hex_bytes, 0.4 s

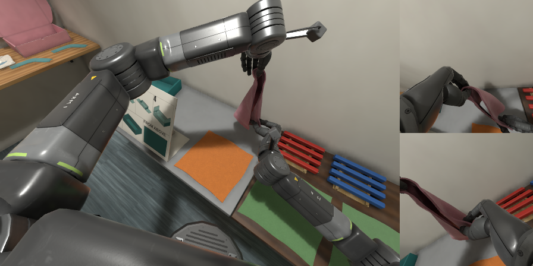R 213 463 407, -38 31 87, 91 0 41, 0, tips 16 35 125, 21 49 125, 7 50 127, -13 47 122, -28 49 110. L 188 299 472, 17 98 11, -17 14 -98, 0, tips 17 -47 121, 19 -59 126, 4 -54 124, -13 -51 122, -27 -53 109. Base. Head 14 52. Camera 1442, 0 79 61, 100 0 0

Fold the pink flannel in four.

8508A471D8BB72B79CFFF800800800800800800800800800800800800800800800800800800800800800FFF800800800800800800800800800800800800800800800800800800800800
